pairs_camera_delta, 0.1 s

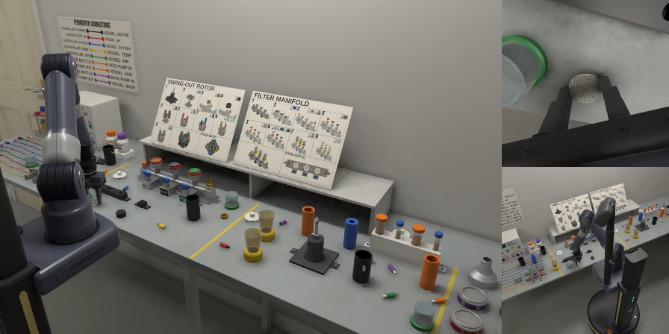R -618 135 1682, 1 90 43, 100 1 -4, 39. Base. Camera 853, -1 -90 -43

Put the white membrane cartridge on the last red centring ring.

position x=+0 y=-6 z=-3 grip=-10 | base forward=+0 left=+0 turn_left=+0.0
